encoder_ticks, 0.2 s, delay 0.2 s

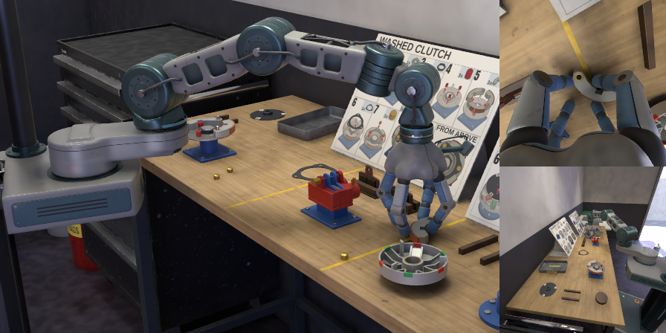R joints 7 31 62 47 1 71 103, 639 -353 21, 0 0 -100, -79 -61 0, 51, tips 0 -35 158, 36 0 158, 0 36 158, -35 0 158. Torso joints 588. Base. Camera 26 -1599 654, 22 91 -35, 97 -25 -5
2130,2404,2754,2579,2056,2859,3223,51,0,-35,158,36,0,158,0,36,158,-35,0,158,588,0,0,2048

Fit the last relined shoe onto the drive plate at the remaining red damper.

2130,2404,2754,2579,2056,2859,3223,30,0,-25,154,20,0,152,0,19,152,-20,0,152,588,0,0,2048
